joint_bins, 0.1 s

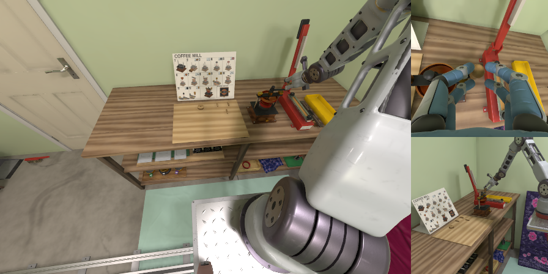R joints 34 38 108 -48 -16 105, 810 -350 240, 69 -21 -69, -5 -97 25, 18, tips 18 -16 146, 18 18 146, -18 17 146, -18 -17 146. Torso joints 550. Base. Head -6 54. Camera 195 183 672, 58 -6 -81, -10 -99 0

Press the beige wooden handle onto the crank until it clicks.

125 127 125 148 142 108 22 128 129 128 128 127 128 128 127 128 128 129 128 128 128 128 128 128 128
